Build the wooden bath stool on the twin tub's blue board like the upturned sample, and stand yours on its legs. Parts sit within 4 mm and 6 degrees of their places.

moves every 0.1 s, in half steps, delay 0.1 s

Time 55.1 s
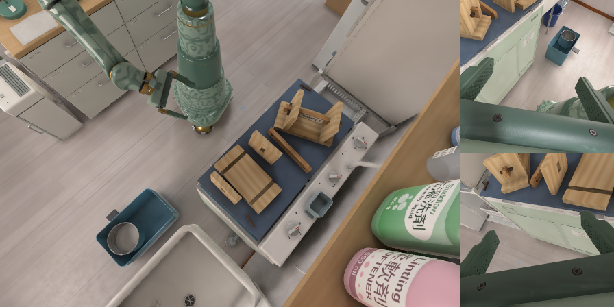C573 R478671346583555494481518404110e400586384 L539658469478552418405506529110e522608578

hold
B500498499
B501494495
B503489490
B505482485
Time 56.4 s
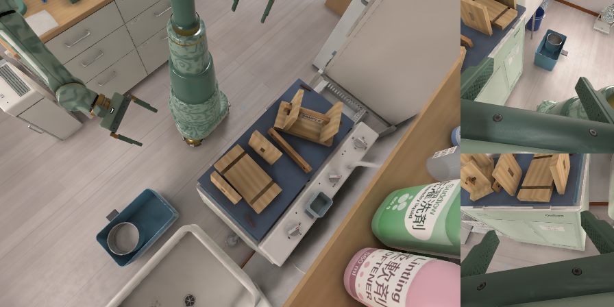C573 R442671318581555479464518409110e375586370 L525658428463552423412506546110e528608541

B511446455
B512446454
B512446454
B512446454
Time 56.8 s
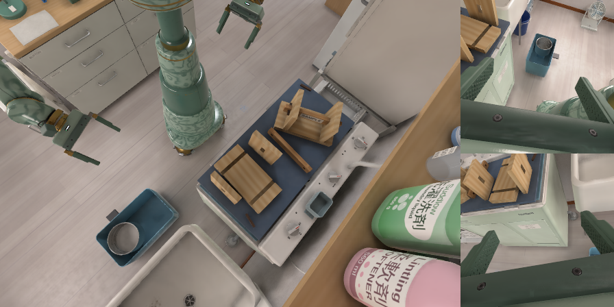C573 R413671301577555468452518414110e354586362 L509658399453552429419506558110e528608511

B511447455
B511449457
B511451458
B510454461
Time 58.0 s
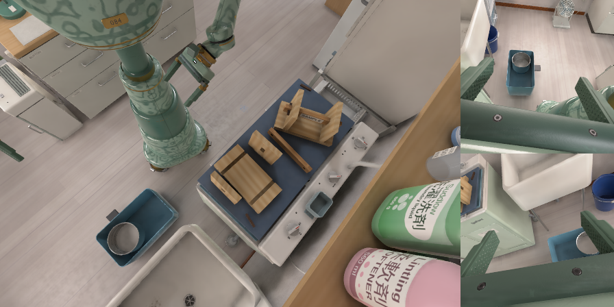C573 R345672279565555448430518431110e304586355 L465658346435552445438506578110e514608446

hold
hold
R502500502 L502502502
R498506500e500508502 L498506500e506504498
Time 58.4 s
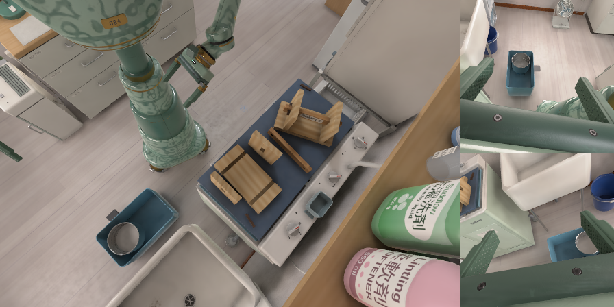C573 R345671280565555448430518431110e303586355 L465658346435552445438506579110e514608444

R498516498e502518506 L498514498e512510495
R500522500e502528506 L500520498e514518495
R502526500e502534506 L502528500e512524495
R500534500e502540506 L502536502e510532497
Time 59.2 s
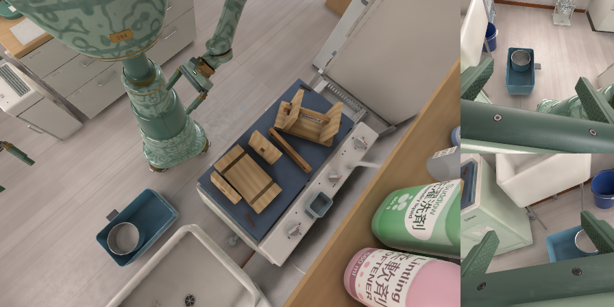C573 R345685279565555448430518431110e304599356 L465671346435552445438506579110e517617443

R500542500e502546502 L502544502e506540498
R500540500e500544502 L500542500e506540498
R500542500e500544502 L500542500e506540498
R500542500e500544502 L500542500e506540498
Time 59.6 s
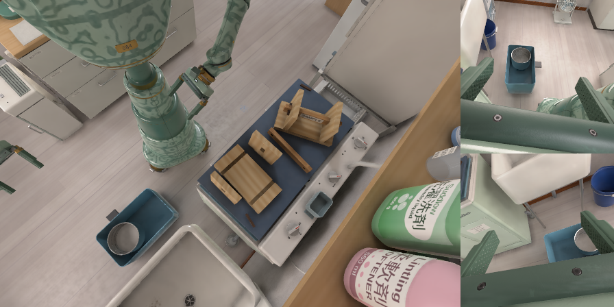C573 R345694279565555448430518431110e305609357 L465681346435552445438506579110e518626442

R500544500e502546502 L500542500e504540498
R500542502e502544502 L500542500e504540498
R500538500e500542502 L500540500e506538498
R500540500e502544502 L500542500e506540498
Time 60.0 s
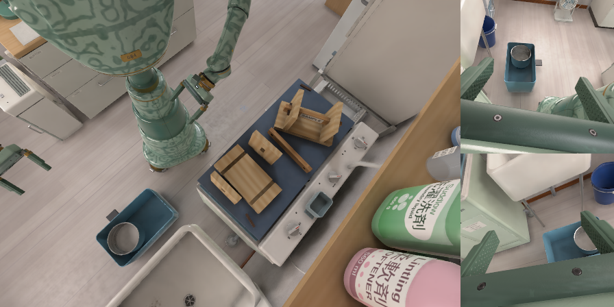C573 R345703280565555448430518431110e305619357 L465690346435552445438506579110e519634442

R500542500e502544502 L500542502e504540498
R500540500e500542502 L500540502e504538500
R500540500e500542502 L500540500e504540498
R500544502e502546502 L500544500e504542498
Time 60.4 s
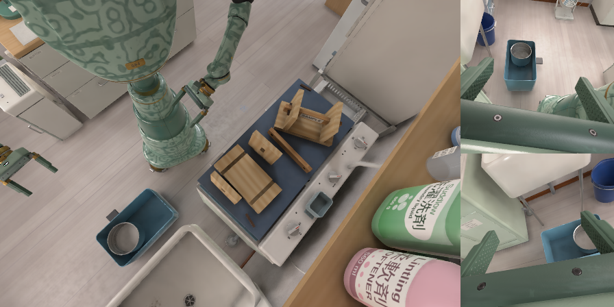C573 R345712279565555448430518431110e306628358 L465698346435552445438506579110e520643441

R500542500e502544502 L500542500e506540498
R500544500e502544500 L500544500e504540498
R500542500e502542500 L500542500e504540498
R500542500e502542502 L500540500e506540498
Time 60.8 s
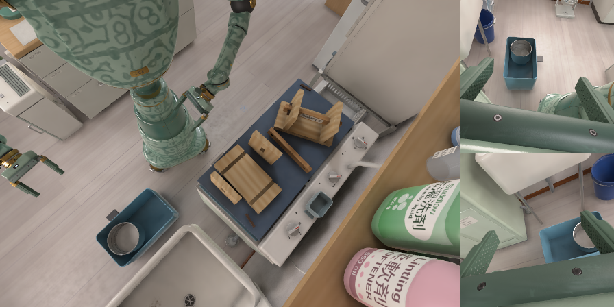C573 R345722280565555448430518431110e306637358 L465708346435552445438506579110e521651441

R498542500e502544502 L500542500e506540498
R500540500e500542502 L500540500e506540498
R500542500e500542502 L500542500e506540498
R500542500e502542502 L500542500e506540498
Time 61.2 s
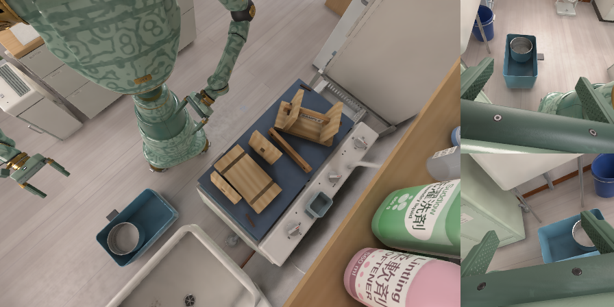C573 R345730279565555448430518431110e307646358 L465717346435552445438506579110e522660440

R500544500e504544502 L500544500e504540498
R500542500e504544502 L500542502e504540498
R500540502e502542502 L500540502e506540498
R500542502e502544502 L500542500e506540498
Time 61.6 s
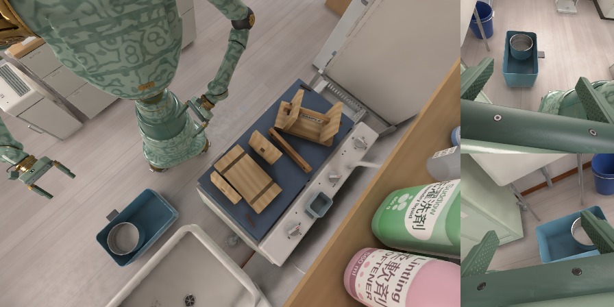C573 R345740279565555448430518431110e307656358 L465726346435552445438506579110e523668439

R500542500e502542502 L500542500e506540496
R500542500e504544502 L500544500e506540496
R500542500e504542502 L500542500e506540496
R500540500e504542502 L502540500e508538495
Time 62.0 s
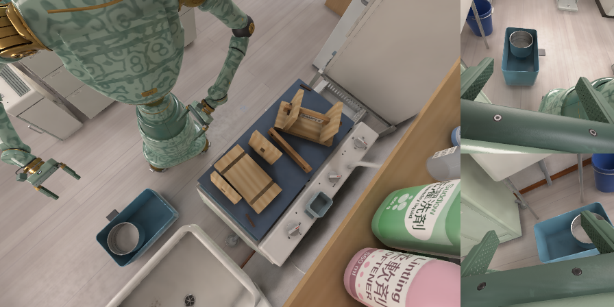C573 R345749280565555448430518431110e308665359 L465735346435552445438506579110e525677439

R500536500e502540502 L500536500e510536497
R500528500e498534504 L500528500e510534497
R500520500e498526504 L500520500e508526499
R500512500e500518504 L500512500e506514498
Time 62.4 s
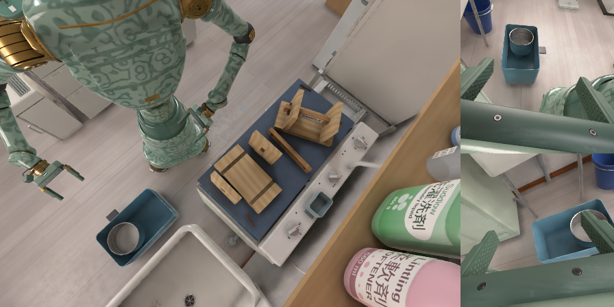C573 R345756280565555448430518431110e308673359 L465742346435552445438506579110e527685438

R500506500 Le504504498
hold
hold
E507498
E530492
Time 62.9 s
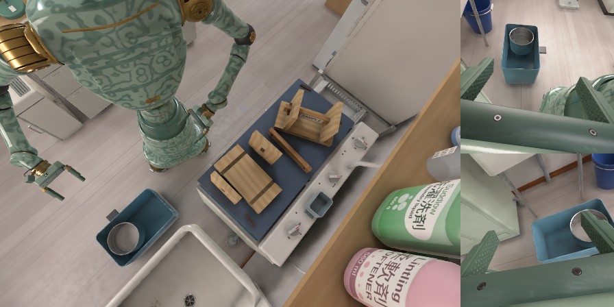C573 R345757279565555448430518431110e308675360 L465743346435552445438506579110e528686438

E560484
E586477
E592475
E575479
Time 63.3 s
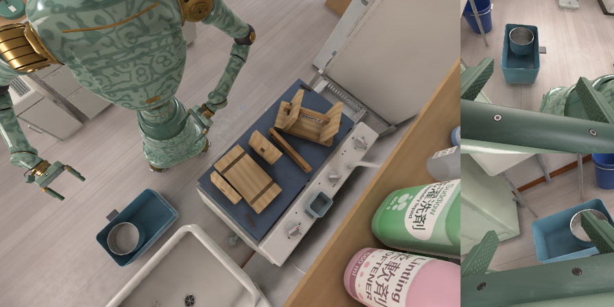C573 R345757279565555448430518431110e308675360 L465743346435552445438506579110e527686438

hold
hold
hold
hold
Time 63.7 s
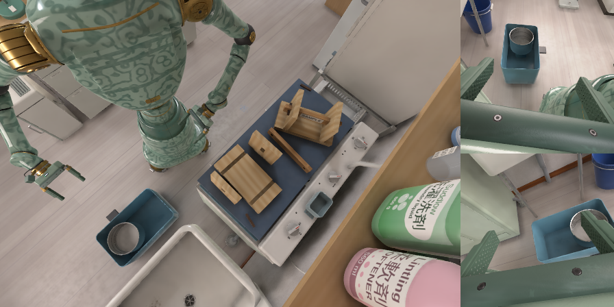C573 R345757279565555448430518431110e308675360 L465743346435552445438506579110e527687438

hold
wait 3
L503500497497500497500
L507498488492502493500
L513494479485502488500e506500491
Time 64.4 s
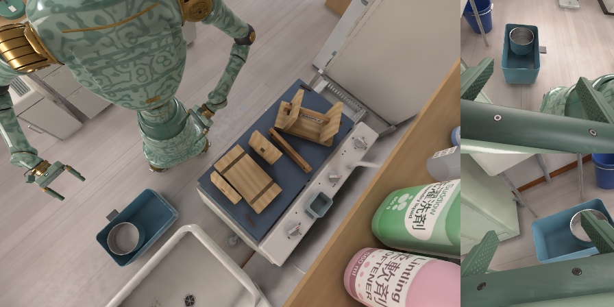C573 R345757279565555448430518431110e308675360 L465743345435552445438507578110e527687438

L518488471479504483500e507498488
L521484463473506476500e508498486
L526478452466506471500e507500483
L529470445461506467500e507500481
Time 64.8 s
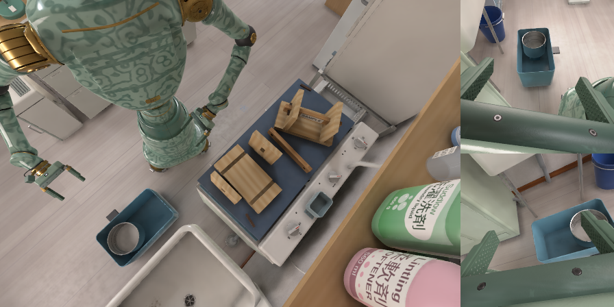C573 R345757279565555448430518431110e308675360 L469741340440552439443526578110e529686436

L531460439455508463500e510498480
L532450435448510458500e511498477
L529436432443512454500e512498475
L526422431438514450500e514496471
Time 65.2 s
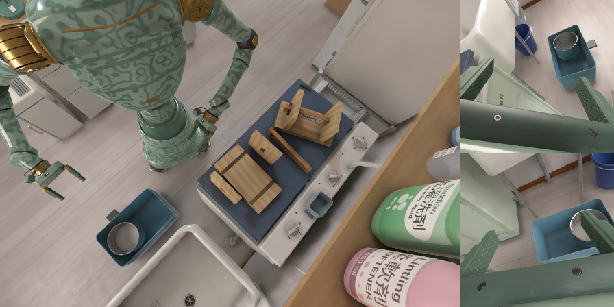C573 R345757279565555448430518431110e308675360 L475733327449544426459563566110e531686431

L521410431432516445500e514494469
L514400439426516443500e514492469
L504386446421518438500
L492380456417520437500
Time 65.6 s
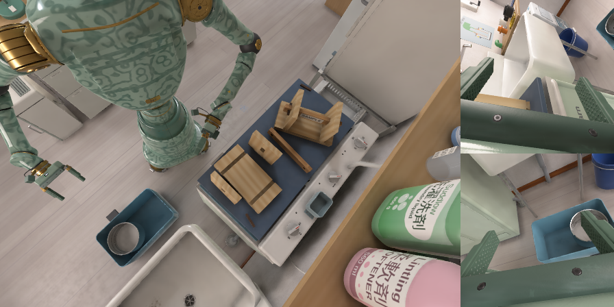C573 R345757279565555448430518431110e308675360 L480714313454523414498596528110e534685424

L480378470414522434500
L467380487413524431500e517484462
L458388503412526430500e517482462
L448402518410530428500e517482462
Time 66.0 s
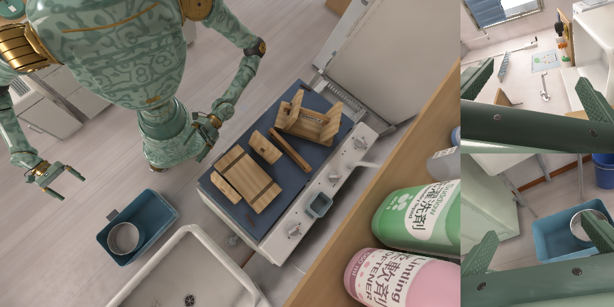C573 R345757279565555448430518431110e308675360 L476689306445494417543583465110e538682417

L442418531409532425500e518478460
L441440541409532425500e517474462
L442462548410534423500e517472462
L450484551413536422500e517472462
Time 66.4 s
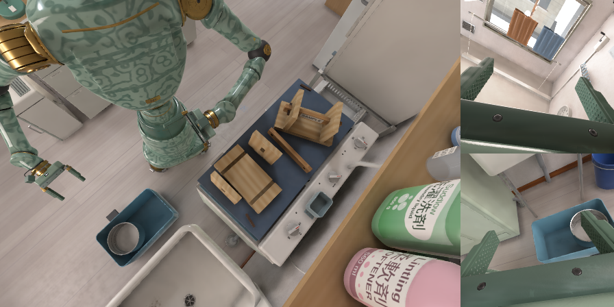C573 R345757279565555448430518431110e308675360 L464672312421482441558513419110e541677409

L461506549418538424500e517470464
L475526542421538423500e516466465
L491540533423538422500e513466467
L508550523428536422500e514464469
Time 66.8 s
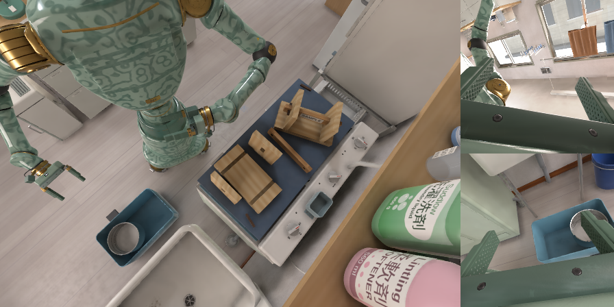C573 R345757279565555448430518431110e308675360 L455672322405505470521438425110e545671401

L525554508434534422500e514464471
L540552497442532423500e511464472
L553546485446530425500e510464474
L563538478453526430500e511466478
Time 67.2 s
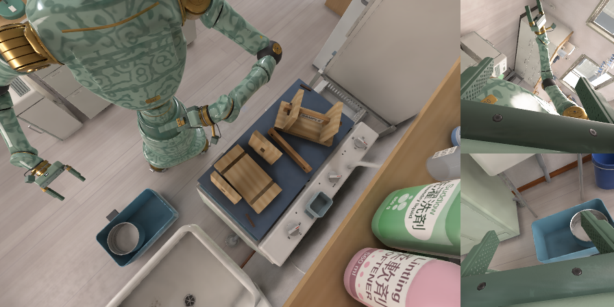C573 R345757279565555448430518431110e308675360 L460683324413546481462414466110e547664395

L572530471456522431500e510466480
L575518463461520435500e508466480
L576508461466516439500e507468483
L573498462469512442500e505472487
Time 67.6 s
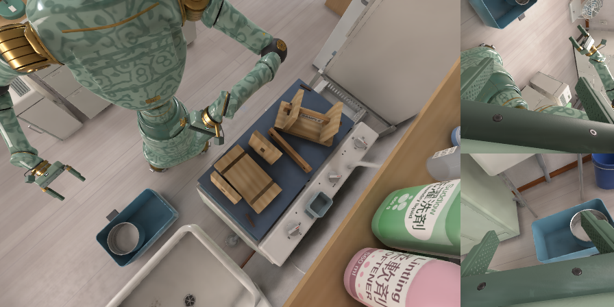C573 R345757279565555448430518431110e308675360 L474689318440576474421439502110e549657391

L570490465473510448500e504474489
L565484468477508454500e504476489
L557482471481506460500e504480491
L548482476485504466500e503484493
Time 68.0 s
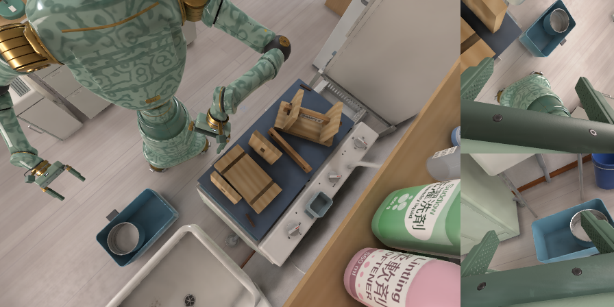C573 R345757279565555448430518431110e308675360 L489688311469587461405474518110e551651389

L538482481489502474500e500486494
L530484484491500479500e501488496
L522488489493500486500e501492498
L510494496495500491500
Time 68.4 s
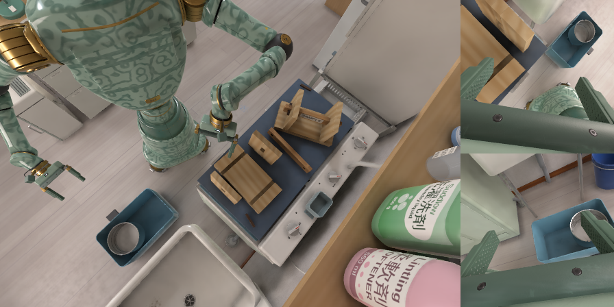C573 R345757279565555448430518431110e308675359 L498684306486587453402496521110e551648387

L505496498
hold
hold
hold
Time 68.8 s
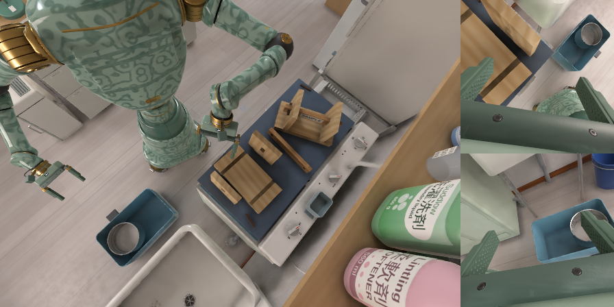C573 R345757279565555448430518431110e308675360 L499683305489586451402500521110e551647387

hold
hold
L497500501
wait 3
R518482498508496497460 L507510505503508499460
R538464498516492491500 L513522510505516498460
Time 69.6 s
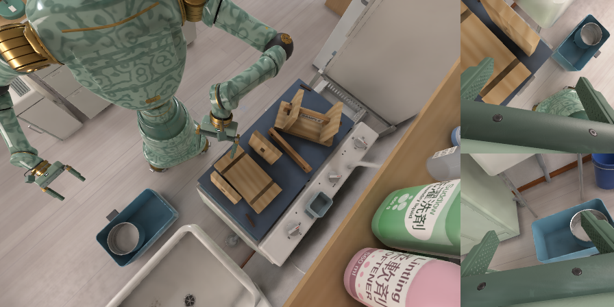C573 R345757279565555448430518431110e308675360 L499683305489586451402500521110e551647387

R557446497524490488500 L521532513508524497460
R568436497529488486500 L522540515508530497477
R572432497532486485500 L525544519508532497500
R575430495530484484500 L525544519508532497500
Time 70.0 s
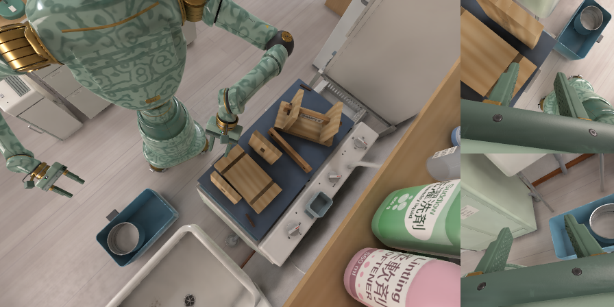C573 R356747279572557461436534431070e303665351 L503690308484589457407501537047e552648391

R572430497530484484500 L525542519509532495500
R572428497532486485500 L525544519509532495500
R572426497532486485500 L527544519509532495500
R572426497530484484500 L525540519508530497500
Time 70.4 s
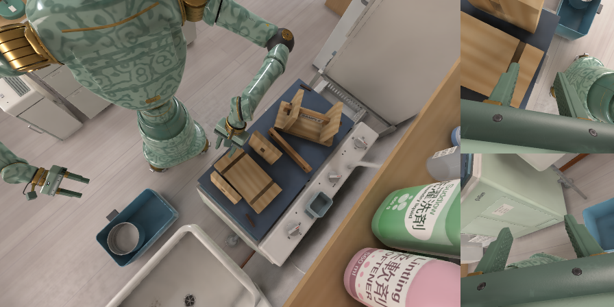C573 R371732278582555482448556436070e301654335 L508699311478592467418501558047e553649394

R571428496530484484500 L520530514506524496500
R572426497531486482500 L513522510503516497500
R573426495533486483500 L507512505503508499500
R571426496530484484500
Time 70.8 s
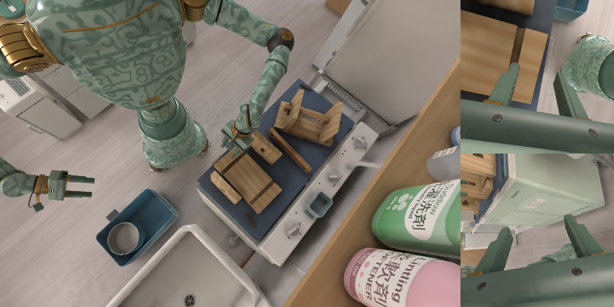C573 R387717277588547503462575446070e304649324 L512706314475594475430500571047e553649395

R571424494530484484500
R571424494530486484500
R569426493530486484500
R571422494532486485500 L499498502
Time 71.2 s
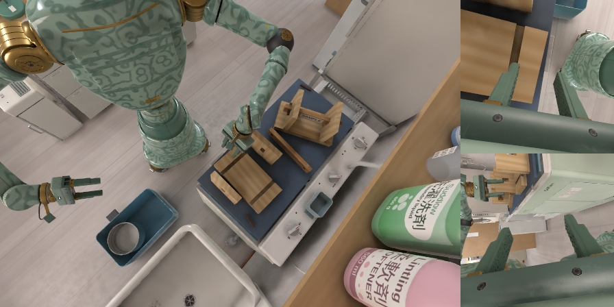C573 R401702276592534522476589462070e310657318 L513707314475594476431500572047e553650395

R571422494530486484500
R569422493530486484500
R568426492530486484500
R565430494529488486500
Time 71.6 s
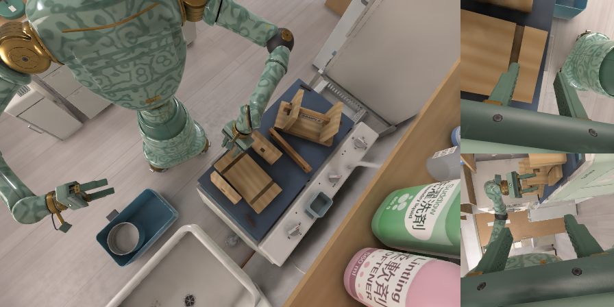C573 R416686275591516537490598482070e321665310 L513707314475594476431500572047e553649395

R552440495524490488500
R538456498516492491500
R520476499509496495500
hold
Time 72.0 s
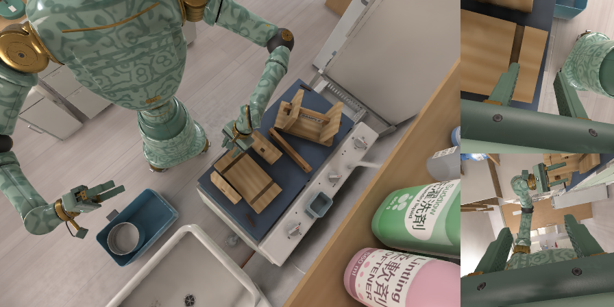C573 R428673273589501546499600499070e332669303 L513707314475594476431500572047e553649395

hold
hold
hold
hold
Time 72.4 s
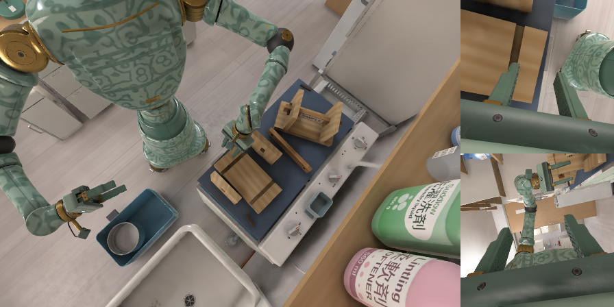C573 R428673273589500546500600500070e333670303 L513707314475594476431500572047e553649395

R498498499
hold
R497498501
hold
hold
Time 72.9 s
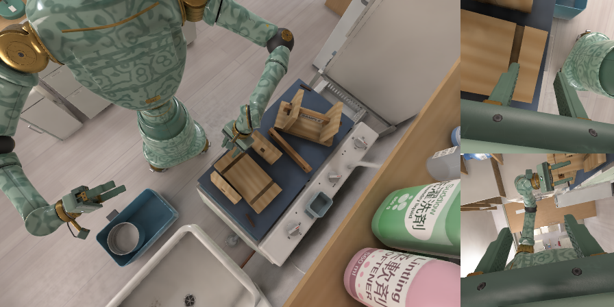C573 R428672273589500546500600500070e333670303 L513707314475594476431500572047e553649395

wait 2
Re491480490
Re487464484
Re487460484
Re491464486
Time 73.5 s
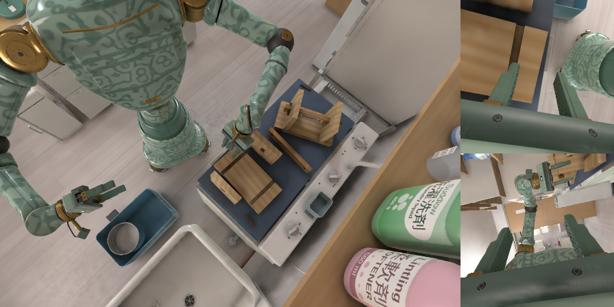C573 R428672273589500546500600500070e331666301 L513707314475594476431500572047e553650395

Re494468487
hold
hold
hold
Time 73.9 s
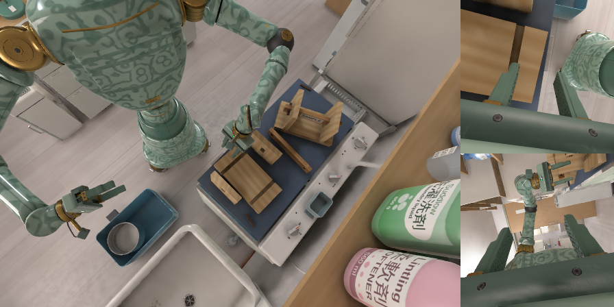C573 R428672273589500546500600500070e330660299 L513707314475594476431500572047e553649395

hold
L504518500
L508540497
L510556496
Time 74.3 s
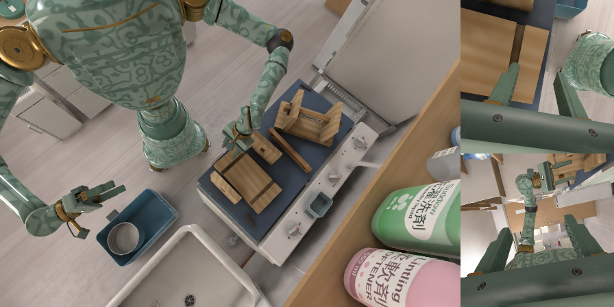C573 R428672273589500546500600500070e330660299 L513709314475594476431500572047e553650395

L510560496498502499500
L506554496
L500544496
L497536497
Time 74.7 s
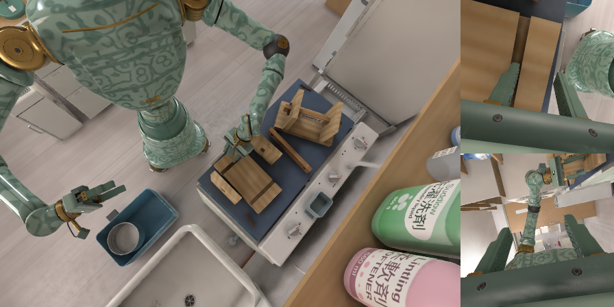C573 R428672273589500546500600500070e330660299 L515721313475594476431500573047e551655394

L495526496
L496514499
hold
hold
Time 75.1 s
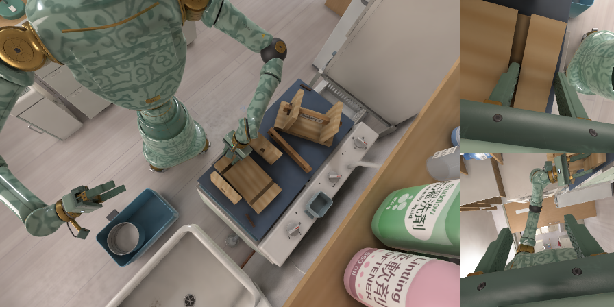C573 R428672273589500546500600500070e330660299 L514726312475594476431501573047e549658393

L500500500500500500460
L500500500500500500460
L499500502500500500490
L499500502500500500490
L499500502500500500490
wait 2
L500474500
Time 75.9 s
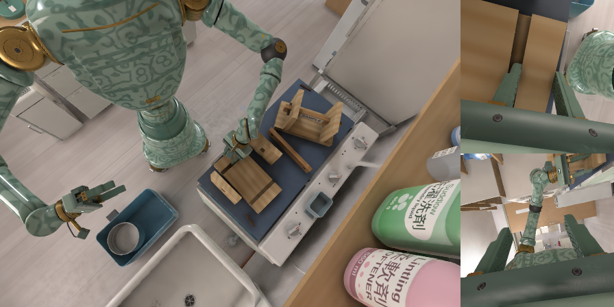C573 R428672273589500546500600500070e330660299 L514726312475594476431501573042e549658393

L500442500
L501408496498502499500
L501390498498506499500
R499500502 L501382498497508497500
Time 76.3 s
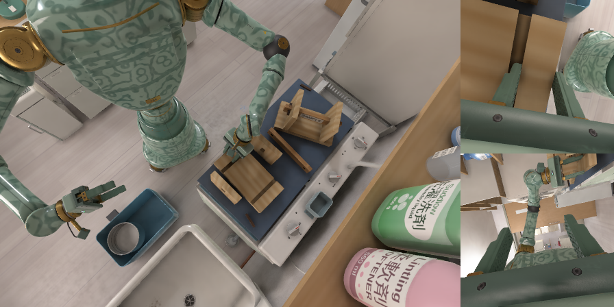C573 R428672273589500546500600500070e330660299 L514716312474594477431499573042e551654393

L496382499497508497500
L482388497496510499500
L465394497496510499500
L438412495496510499500
